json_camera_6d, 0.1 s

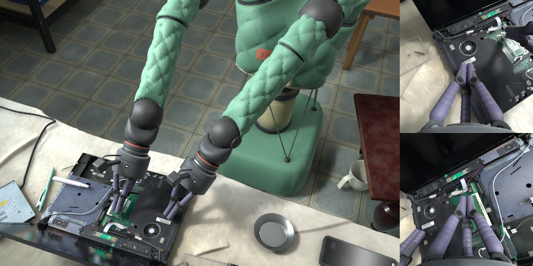R -204 185 937, -31 94 12, -95 -32 6, 2. L -73 199 929, -55 81 22, -83 -56 -2, 2. Camera 882, 0 -63 -77
{"right": {"position": [-0.204, 0.185, 0.937], "rotation": [-0.096, 0.097, -0.991, -0.946, -0.320, 0.060], "gripper": 0.002}, "left": {"position": [-0.073, 0.199, 0.929], "rotation": [-0.108, 0.189, -0.976, -0.831, -0.556, -0.015], "gripper": 0.002}}

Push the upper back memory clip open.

{"right": {"position": [-0.206, 0.198, 0.937], "rotation": [-0.094, 0.093, -0.991, -0.945, -0.320, 0.060], "gripper": 0.000}, "left": {"position": [-0.072, 0.213, 0.948], "rotation": [-0.120, 0.201, -0.972, -0.838, -0.546, -0.009], "gripper": 0.000}}
